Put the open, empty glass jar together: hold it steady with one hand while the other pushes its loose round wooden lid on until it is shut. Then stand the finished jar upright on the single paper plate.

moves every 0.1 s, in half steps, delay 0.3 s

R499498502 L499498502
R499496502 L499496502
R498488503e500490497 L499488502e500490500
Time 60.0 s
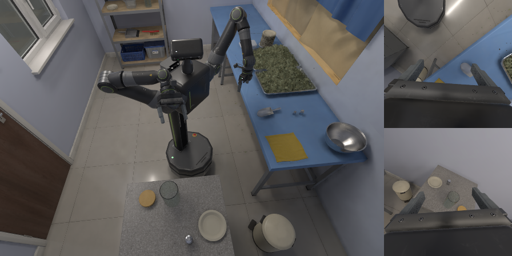C554 R472669381522551417417465456110e387650432 L585737516500600500564500577110e567634568

R498478503e498478496 L499478502e501476498
R496468502e500466497 L499468502e502466497
R497460500e500460500 L499460502e500460500
R499450502e502456507 L499450502e496458505
R499450502e503454510 L498450503e495458506
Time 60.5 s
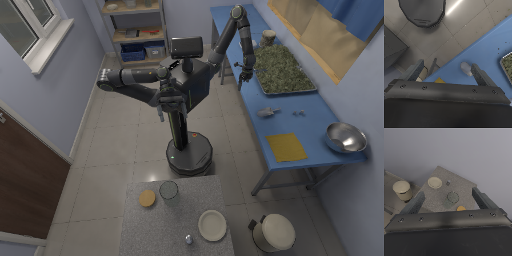C554 R472666381522551417417465456110e387647432 L585734516500600500564500577110e567631568

R498452503e501456506 L498452503e498458503
R498456503e500458500 L499456502e498458499
R499458502e500458500 L497458500e500458497
R497458500e500458500 L497458500e500458500
R497460500e500460497 L499460502e501460498
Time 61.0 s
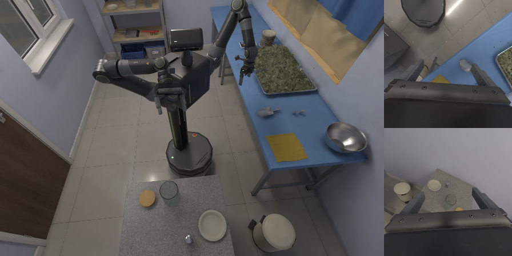C554 R472653381522551417417465456110e388635433 L585720516500600500564500577110e566620569

R499460502e501460498 L499460502e501460498
R499462502e500460500 L499462502e501460498
R498462503e500462497 L499462502e502460497
R498462503e500460497 L498460503e501460498
R499460502e500458500 L496460502e501458498
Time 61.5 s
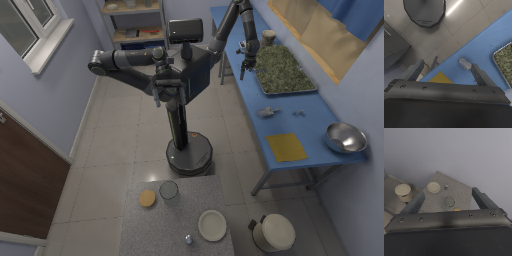C554 R472642381522551417417465456110e388624433 L585709516500600500564500577110e566609569

R497456500e502458501 L497456500e500458500
R496456502e500460500 L499458502e500460500
R498460503e500460500 L499460502e501460498
R499462502e500458500 L498462503e501460498
R499460502e501460498 L499460502e501460498
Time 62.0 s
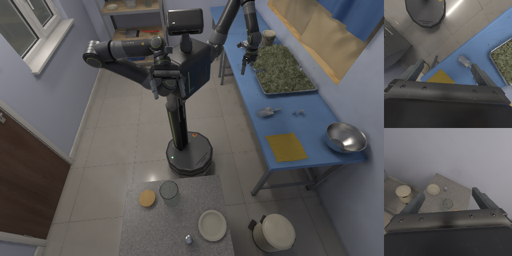C554 R472630381522551417417465456110e388613433 L585698516500600500564500577110e566598569

R498460503e500460500 L499460502e501460498
R498464503e499462494 L499464502e504458495
R496474502e499466489 L496474502e506460489
R497484500e499478492 L496484502e505474491
hold
